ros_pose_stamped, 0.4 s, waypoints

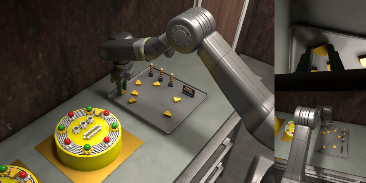R 731 -172 24, -1 0 -100, 14 -99 0, 28. Base. Camera 206 617 813, 38 -67 -64, -85 -52 3
pose: {position: {x: 0.7307, y: -0.1723, z: 0.0242}, orientation: {x: -0.998, y: -0.069, z: 0.002, w: 0.002}}
gripper: {position: 0.0280}
base: {forward: 0.0000, left: 0.0000, turn_left: 0.000}

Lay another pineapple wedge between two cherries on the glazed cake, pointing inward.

pose: {position: {x: 0.6774, y: -0.0535, z: 0.1200}, orientation: {x: -0.993, y: 0.119, z: 0.000, w: 0.000}}
gripper: {position: 0.0271}
